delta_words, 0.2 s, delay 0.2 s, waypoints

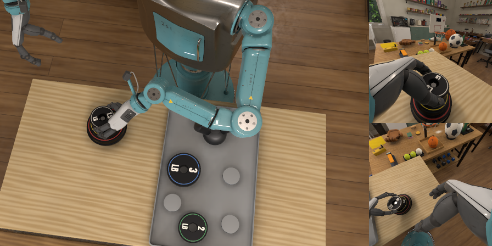R -392 1020 602, 64 74 -19, -73 52 -44, 85, tips 15 -3 124, 21 96 126, 4 97 126. L -247 1199 460, -66 70 27, 37 0 93, 74, tips 14 -3 125, 20 -92 126, 3 -92 125. Base. Camera 1313, 1 94 35, 100 -1 0

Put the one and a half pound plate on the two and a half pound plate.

R right 0 cw 1 close 1t499500500i500500500m500500500 L down 26 cw 1 close 14t502482500i500512500m501506500 B501500500
